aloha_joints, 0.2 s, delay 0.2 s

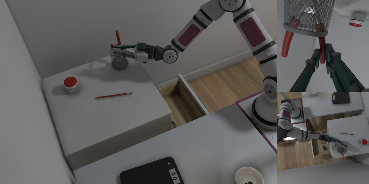R joints 87 53 47 111 -23 -54 -36, 860 -518 881, 84 -55 3, 54 82 -21, 13. Torso joints 196. Camera 1142 553 1902, -20 -60 -77, -91 40 -7
[1.524, 0.921, 0.825, 1.936, -0.396, -0.942, -0.620, 0.11, 0.196]

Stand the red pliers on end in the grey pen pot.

[1.518, 0.937, 0.816, 1.935, -0.404, -0.957, -0.626, 0.00, 0.196]
